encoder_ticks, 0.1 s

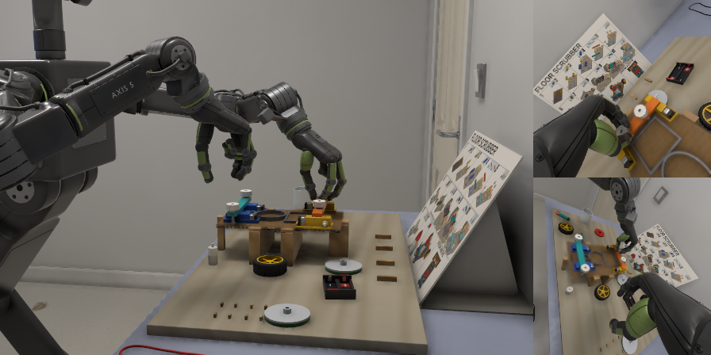R joints 68 59 -48 115 85 -79 6, 451 -208 1044, -1 0 -100, 71 70 -1, 42, tips 15 18 124, 24 76 125, 6 75 125, -10 40 66, -22 39 59. L joints 79 20 -76 81 53 -71 45, 604 20 962, 0 -1 -100, -96 29 0, 10, tips 16 -33 124, 23 -54 124, 4 -63 125, -10 -43 55, -22 -42 50. Torso joints 411. Base. Camera 699 -1193 1221, -17 97 -18, 99 17 -1
2819,2723,1507,3358,3019,1150,2120,42,15,18,124,24,76,125,6,75,125,-10,40,66,-22,39,59,2952,2271,1185,2969,2653,1238,2561,10,16,-33,124,23,-54,124,4,-63,125,-10,-43,55,-22,-42,50,411,0,0,2048

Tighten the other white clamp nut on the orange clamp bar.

2819,2724,1507,3358,3019,1150,2120,42,15,18,124,24,76,125,7,76,126,-10,40,66,-21,39,59,2953,2272,1187,2968,2656,1238,2554,0,15,-37,122,23,-54,123,5,-61,124,-10,-43,55,-21,-41,51,411,0,0,2048
